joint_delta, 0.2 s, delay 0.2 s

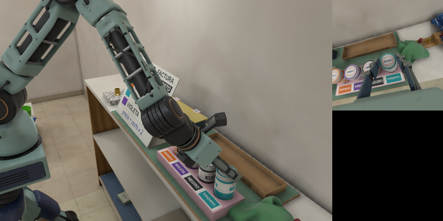R joints 23 37 -39 108 90 52 63, 501 -384 132, 68 -3 -73, -3 -100 1, 56. Torso joints 362. Base. Camera 69 -786 597, 46 76 -46, 86 -51 1

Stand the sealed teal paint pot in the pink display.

R508516511504522497476492
